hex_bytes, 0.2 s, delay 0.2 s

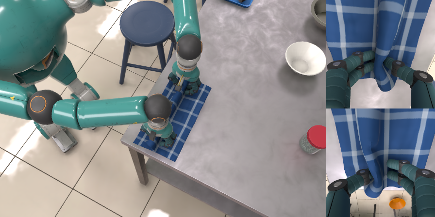R -13 947 325, -1 100 0, 92 1 -40, 16, tips 0 -14 142, 12 18 145, -12 18 145. L 74 947 512, -1 100 0, -91 -1 41, 14, tips 0 15 143, 12 -17 145, -12 -17 145. Camera 1723, 0 91 41, 100 0 0

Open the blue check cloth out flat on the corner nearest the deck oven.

7FD7F4800800800800F4680081D8008007D98008007E480080480D7FD800800800F7F8007F47FF80081A80B80081A80A
